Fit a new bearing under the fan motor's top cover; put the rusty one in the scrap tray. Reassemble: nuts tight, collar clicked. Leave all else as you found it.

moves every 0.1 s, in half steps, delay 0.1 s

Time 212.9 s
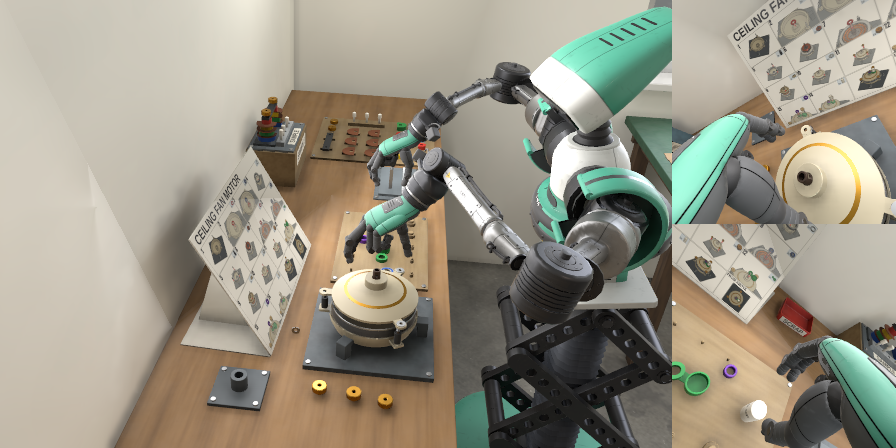C531 R541693622500600500401500510052t515514624i524580625m507580625r490540566l478539560e623649683 L526684522500600500599500514096t515510623i524395624m506394625r490460566l478461560e582642445

L501550498t500487500i500512500m500512500
L500546500t500494500i500511500m500512500
L500536500t500497500i501500500m500501500
L500520500t500488500i500503500m500504500r500500499l500499499
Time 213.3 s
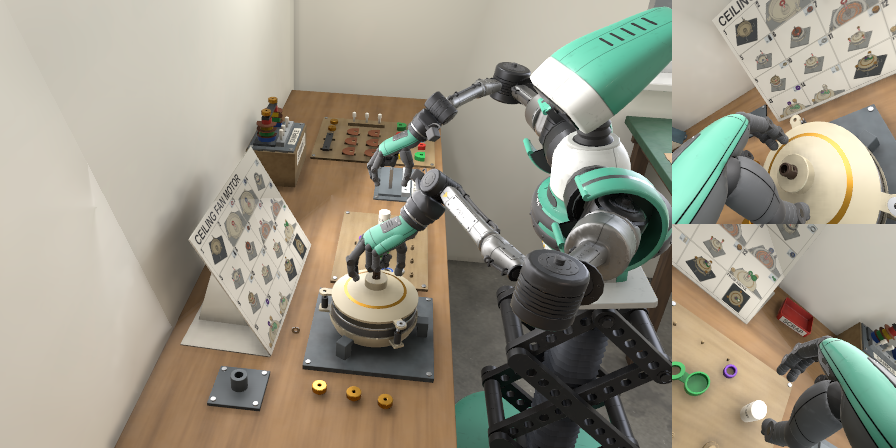C531 R541693622500600500401500510052t515514624i524580625m507580625r490540566l478539560e623649683 L526695521500600500599500514069t515494624i523410626m506409625r490460566l478461560e582645445

Lt500497500r500499500l500499500
Lm501505500
Lt500503500i500499500m501500500
Lt500489499i500504500m500504499r500500498l501500499
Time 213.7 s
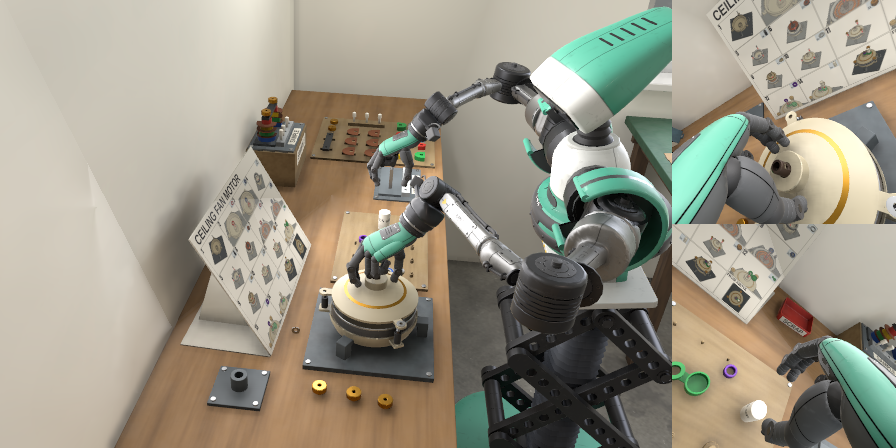C531 R541693622500600500401500510052t515514624i524580625m507580625r490540566l478539560e623649683 L526697521500600500599500514060t515489624i523413626m506413625r490459566l478461559e582646445

Lt500495500m500505500r500501500l501500500
Lt500492500i500510500m500510500
Lt500498501i500511500m500511501
Li500511500m500506500
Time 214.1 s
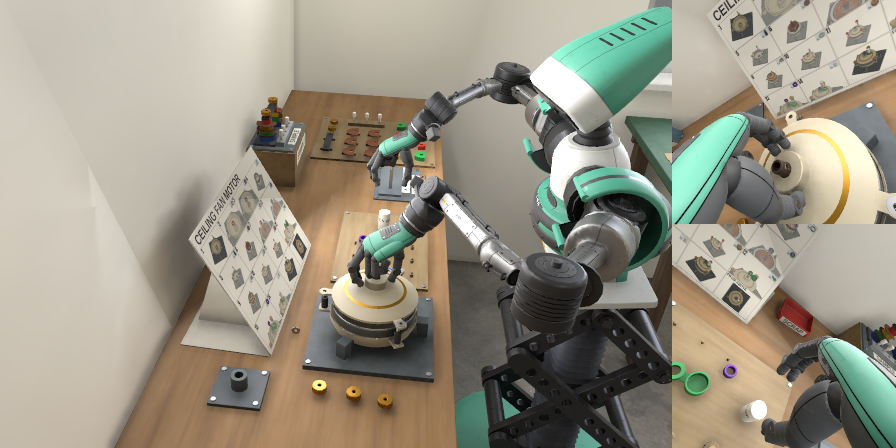C531 R541693622500600500401500510052t515514624i524580625m507580625r490540566l478539560e623649683 L526697521500600500599500514049t515483624i523418626m506419625r490460566l479461559e582646445

Lt500497500i500506500m499500500
L502500501t500494499i500502499m500503499
Lt501481495i499507498m500509497r500499498l500500498
Lt502471492i499514497m500515496r500500497
Lt503470491i498515497m500515496r500500497l501500497
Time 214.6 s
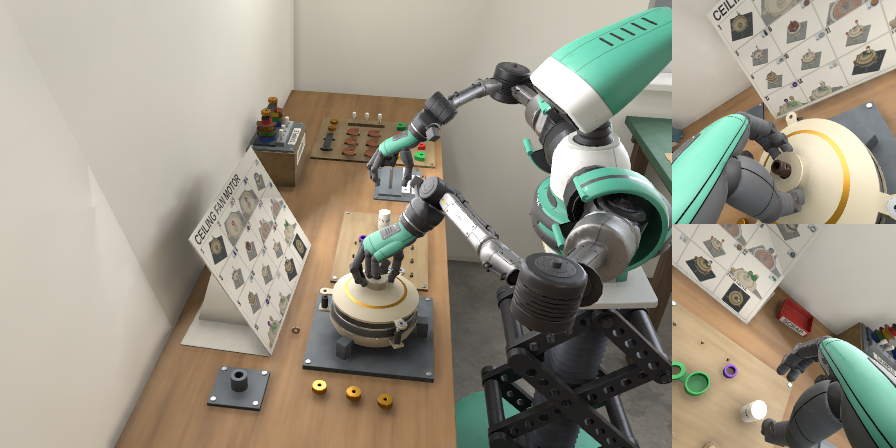C531 R541693622500600500401500510052t515514624i524580625m507580625r490540566l478539560e623649683 L526697521500600500599500514040t515480624i524425625m506425625r490460566l479461559e582646445

Lt503470490i498517496m499517495r500500497
Lr500500497l501500498
Lr500500497l500500498
Lm500516495r500500497l500500498
hold
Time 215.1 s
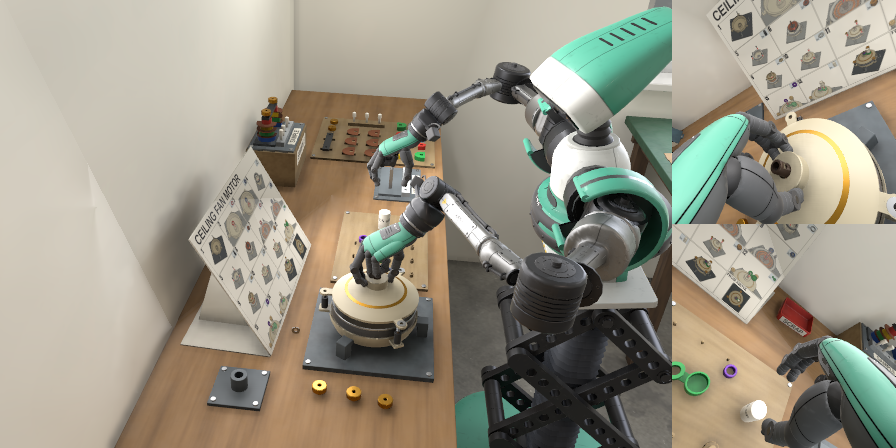C531 R541693622500600500401500510052t515514624i524580625m507580625r490540566l478539560e623649683 L526697521500600500599500514038t515479624i524426625m505426625r490460561l479460555e582646445

Lt503471492i498515497m500515496r500499497l500499498
hold
L500498500t503474493i499514497m500514496l500499498
L500492500t503476494i499513498m500513497r499499499
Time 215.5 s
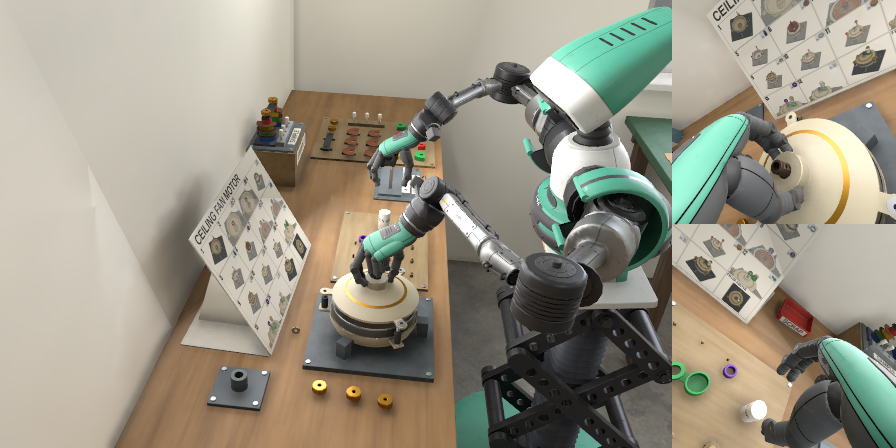C531 R541693622500600500401500510052t515514624i524580625m507580625r490540566l478539560e623649683 L526697521500600500599500514038t515479624i523426625m506426625r490459558l479459553e582646445

L500486500t502478495i499511498m500511497l500499499
L500480500t502480495i499510498m500510497r500499499l500499499
L500478500t501482496i499509498m500509497r500499499
L502472501t501483496i499508498m500508497r500498499
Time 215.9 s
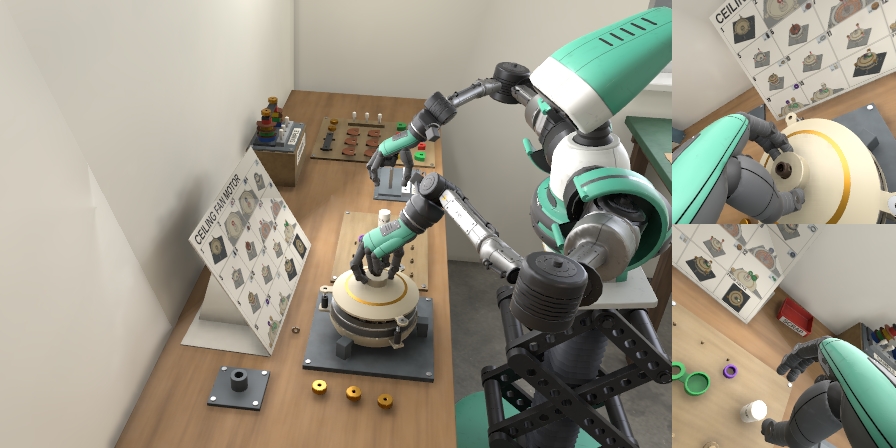C531 R541693622500600500401500510052t515514624i524580625m507580625r490540566l478539560e623649683 L526695521500600500599500514038t516480624i524426626m506426626r490458556l478458551e582646445

L502468501t501480495i499510498m500510497
L501468498t502475493i498512497m500512496
L501468498t502470491i498515496m500515495
L500468500t502469490i498516496
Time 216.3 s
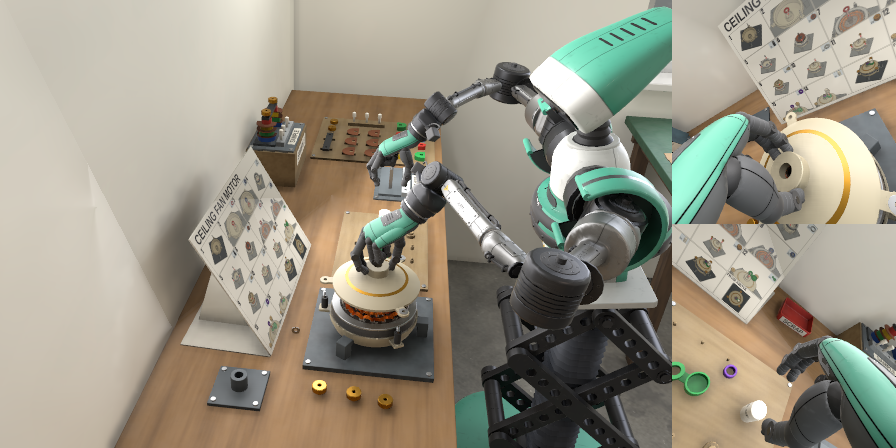C531 R541693622500600500401500510052t515514624i524580625m507580625r490540566l478539560e623649683 L526689521500600500599500514038t516479624i524426625m506426625r490457556l478458551e582644445

L500472500t502468490i498517496m500516495
L500482500
hold
Lt502471491i498515497m500515495
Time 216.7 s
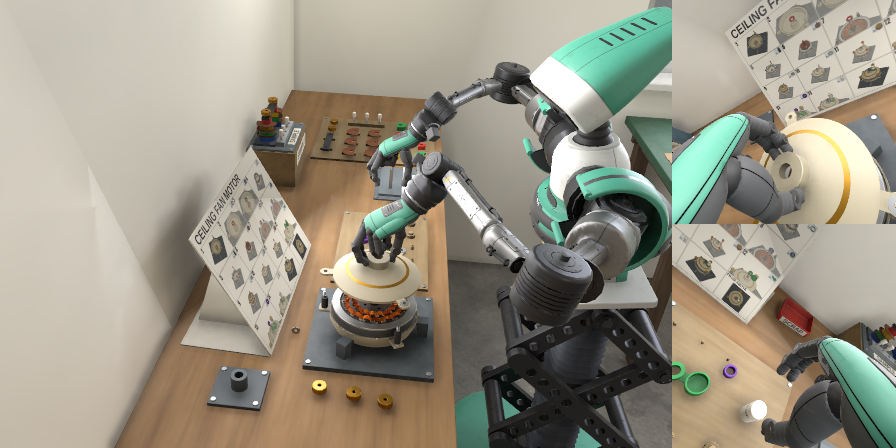C531 R541693622500600500401500510052t515514624i524580625m507580625r490540566l478539560e623649683 L526684521500600501599500514038t516480624i524427625m506426625r490457556l478458551e582643445

Lt502474493i499513498m500513496
Lt502476494i499512498m500512497
Lt501478495
L502488501t501481496i498510498m500510497e499486504
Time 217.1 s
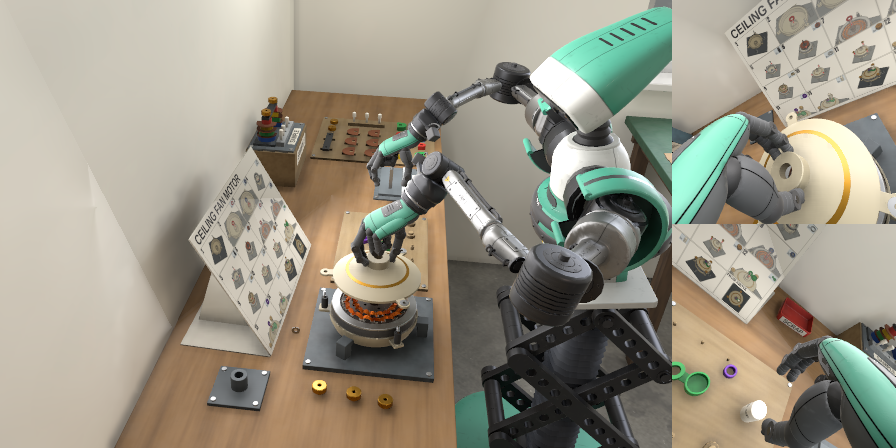C531 R541693622500600500401500510052t515514624i524580625m507580625r490540566l478539560e623649683 L526685521500600501599500514038t516480624i524426626m506426626r490457556l478458551e582643445

L502474501t501483496i499509498m500509497
L499462489499498502500t501485497i499507499m500508498
L497460469t501484497
L496466449500500500500t501478495i498510498m499510497
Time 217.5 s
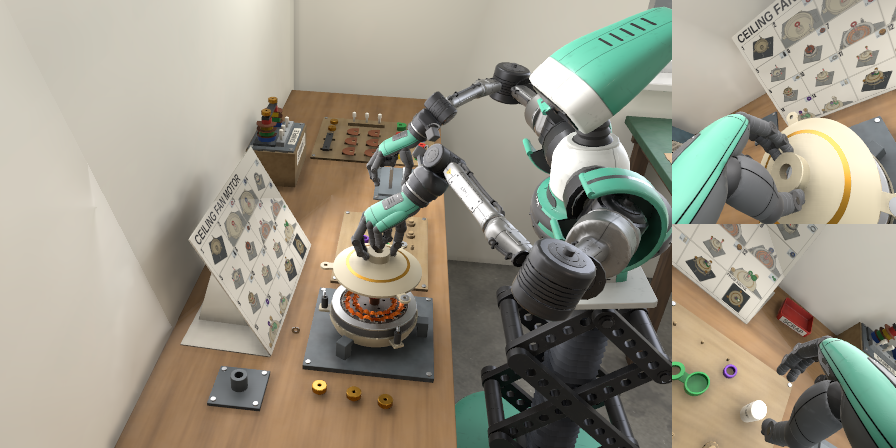C531 R541693622500600500401500510052t515514624i524580625m507580625r490540566l478539560e623649683 L526679520500600500599500514039t516480625i524427626m506426626r490457556l478458551e583640445

L493480431m499511497
L490490421
L489496417
L489496417
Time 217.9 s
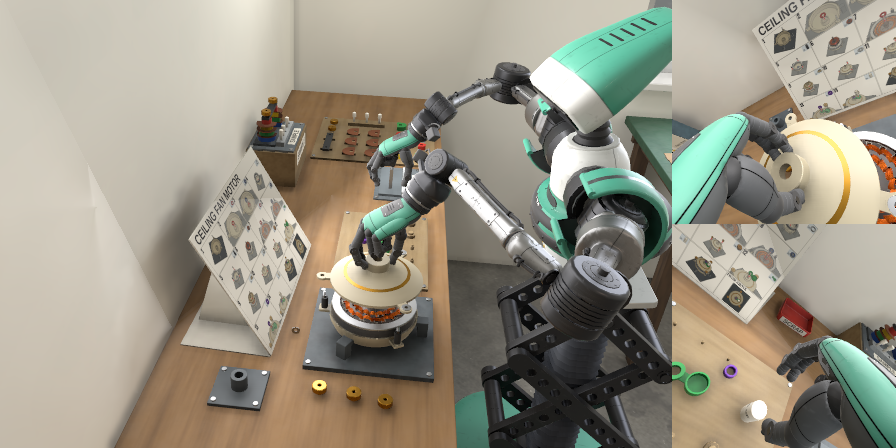C531 R541693622500600500401500510052t515514624i524580625m507580625r490540566l478539560e623649683 L524676505500600500599500514038t516480625i523426626m505426626r490457556l478458551e593643438

L490496419
R502486501 L492498420t501480496
R500462500 L490498419
R498448480 L490496419
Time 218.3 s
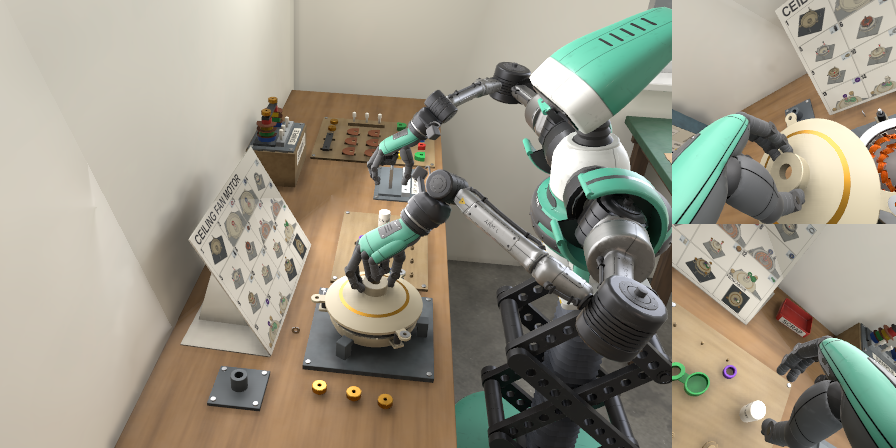C531 R541691622500600500401500511052t515514624i524580625m507580625r490540566l478539560e623649683 L522676487500600500599500514038t516480625i523427626m505426626r490457556l478458551e605647432

R493450447 L490496419
R487466419 L490498419
R486484402e407472458 L489498417t501481496i499509498m501509497
R487496398e404472446 L489496417
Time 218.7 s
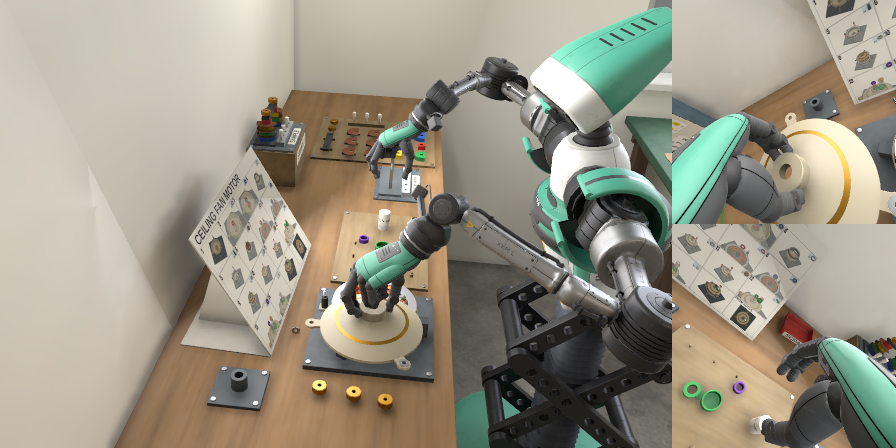C531 R539682609500600500401500510052t515514624i524580625m507580625r490540566l478539560e613645680 L520676469499600500599500514038t516480625i523427626m505426626r490457556l478458551e614650430

R487500398e408474438 L490496419498500499500
R487500398 L492498423t501480495
R487500398 L492496428t501479495i499510498m500510497
R485500396 L492496438
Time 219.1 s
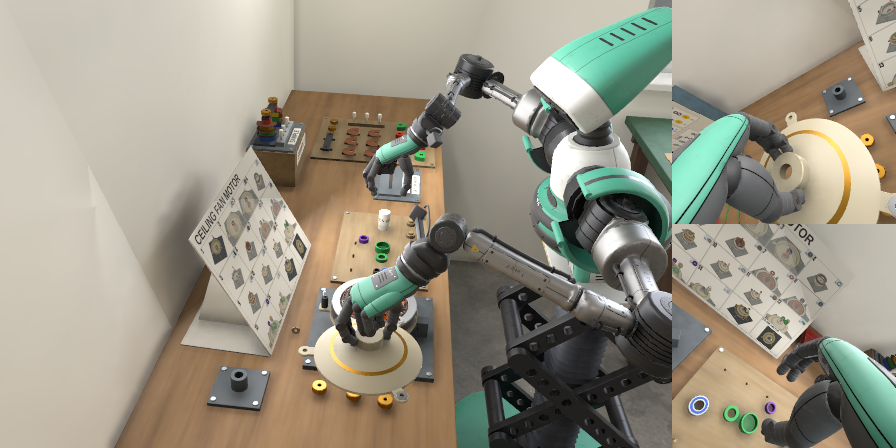C531 R536682587500600500401500511052t515514624i524580625m507580625r490540566l478539560e593639667 L518676451500600500599500514039t516480625i524427626m506426626r490457556l478458551e619651429

R485498396 L494496451t501478495m500511497
R487498398e441484409 L497496466
R487500398e449486405 Lt501479495
R487500398e458490407
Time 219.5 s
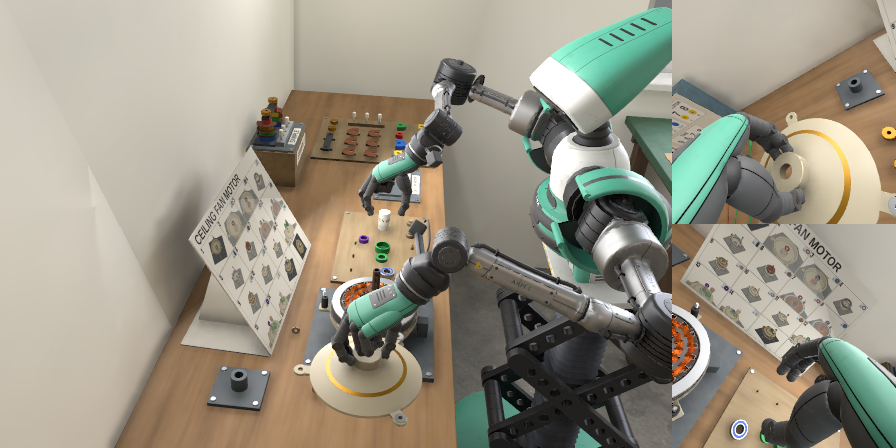C531 R532682564500600500401500511052t515514624i524580625m507580625r490540566l478539560e578637648 L517676442500600500599500514038t515480625i524427626m506426626r490457556l478458551e620652429

R487498398e466490404
R488500399
R487500398
R486502399
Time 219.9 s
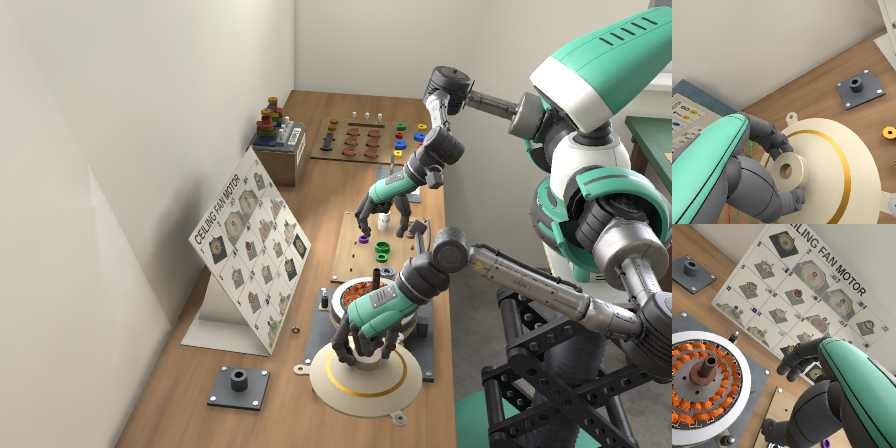C531 R529682542500600500401500511052t515514624i524580625m507580625r490540566l478539560e570635626 L517676442500600500599500514038t515480625i524427626m507426626r490457556l478458551e621652429

R486504405
R489512423
R493524452e501506452
R497524479e501504477
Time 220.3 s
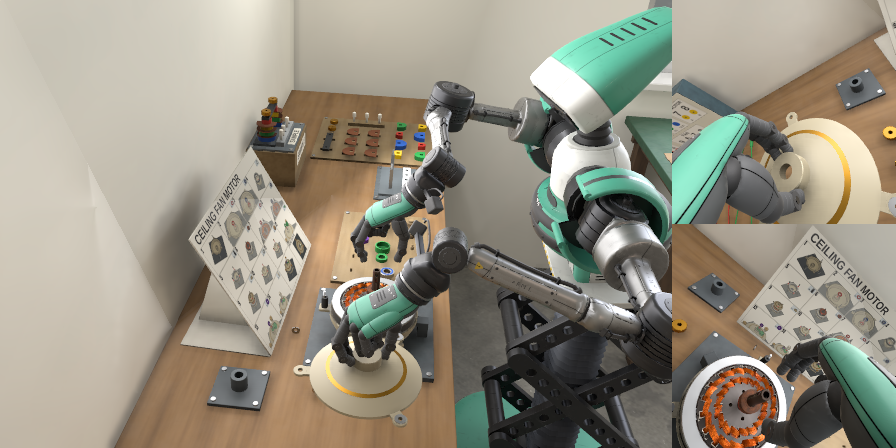C531 R527685523500600500401500511052t515514624i524580625m507580625r490540566l478539560e568637606 L517676442500600500599500514038t515480625i524427626m507426626r490457556l478458551e621652429

Re500504494 Lt501480495
Le498504499
hold
hold
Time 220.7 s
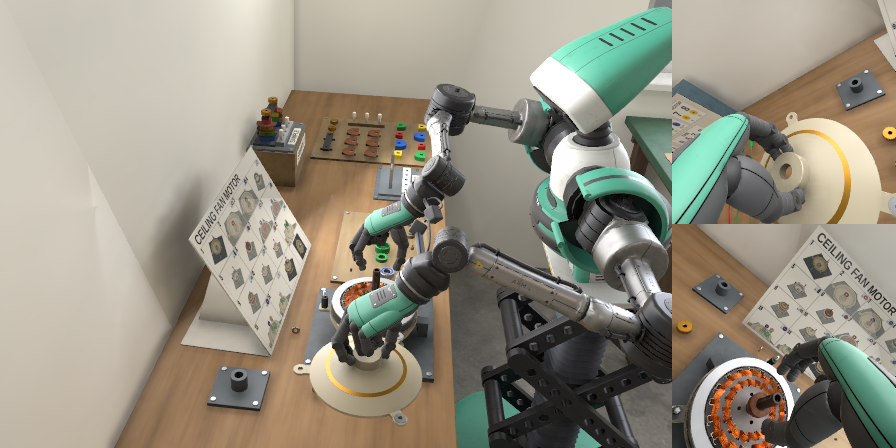C531 R526687522500600500401500511052t515514624i524580625m507580625r490540566l478539560e568638603 L517676442500600500599500514038t515480625i524427626m507426626r490457556l478458551e620652429

R500498500 Lt502478495m499511496
hold
hold
R502500501 Lt501477494i499511498m500511496
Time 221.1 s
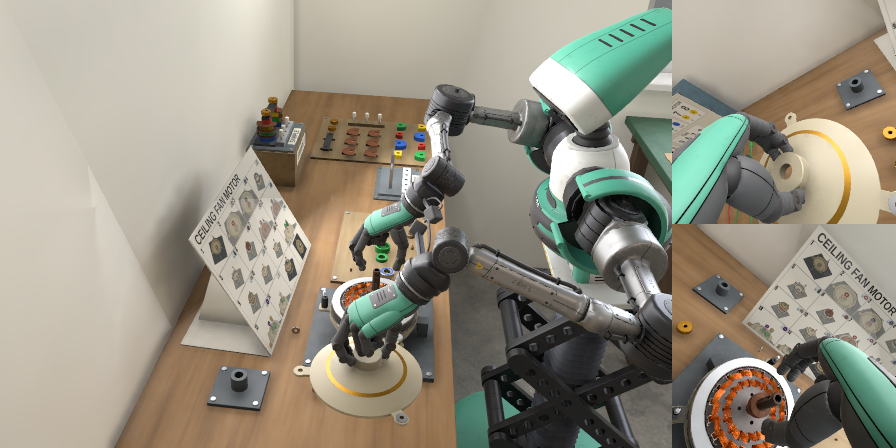C531 R526687521500600500401500510052t515514624i524580625m507580625r490540566l478539560e568638603 L517676442500600500599500514038t516480625i524427626m506427625r490457556l478458551e620652429

Lt501476494m500512496
Lt501475493
hold
R502502501 Lt501476494
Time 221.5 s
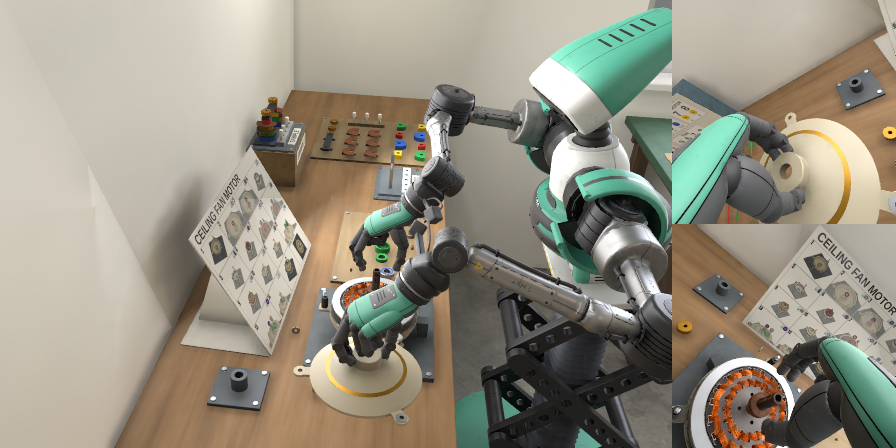C531 R526687522500600500401500510052t515514624i524580625m507580625r490540566l478539560e568638603 L517676442500600500599500514038t516480625i524427626m506426625r490457556l478458551e620652429

R499520507
R496540515
R497552513e494536508 Lt501478495
R498556506500502500500e495548503 Lt500479495m500511497
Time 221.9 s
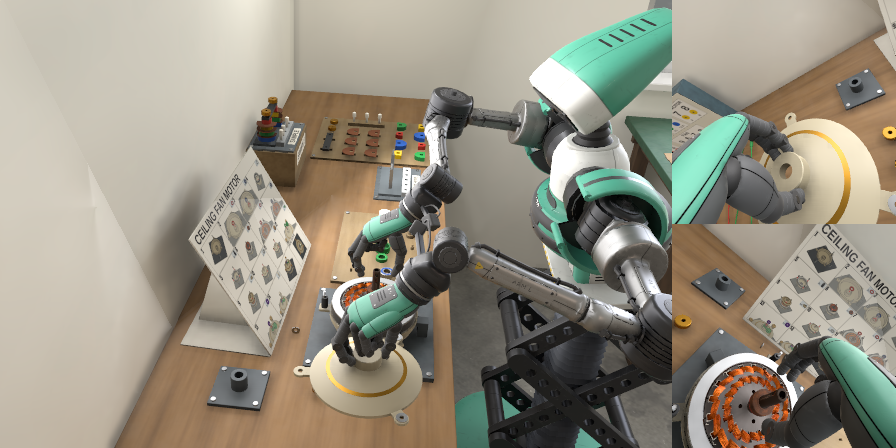C531 R525693523500600500401500510052t515514624i524580625m507580625r490540566l478539560e568640604 L517676442500600500599500514038t516480625i524427626m506426625r490457556l478458551e620652429

R500550500e496550499
R503542500e497548500 Lt500480495i499510498
R502522501e499530502
R502506501 Lm500510497
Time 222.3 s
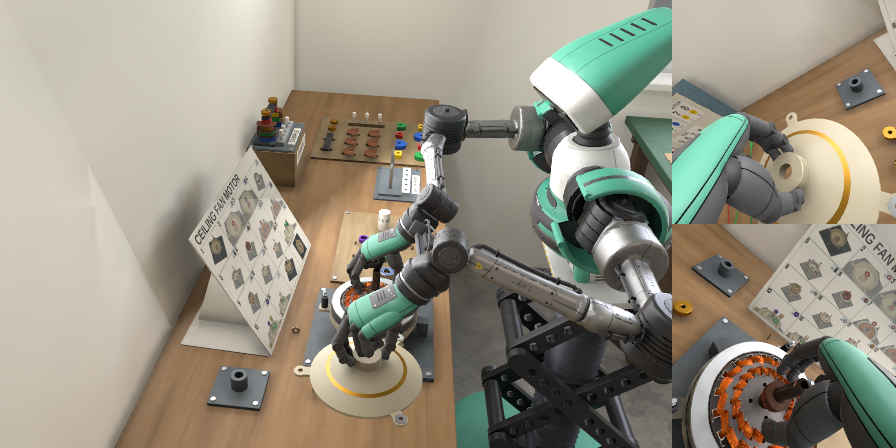C531 R526704523500600500401500511052t515514624i524580625m507580625r490540566l478539560e567651605 L517676442500600500599500514038t515480625i524427626m506426626r490457556l478458551e620652429

R502500501
Lt501479495m500511496
Rt500503500i500497500m500498500 Lt501478495
Rt500505500i500495500m500495500
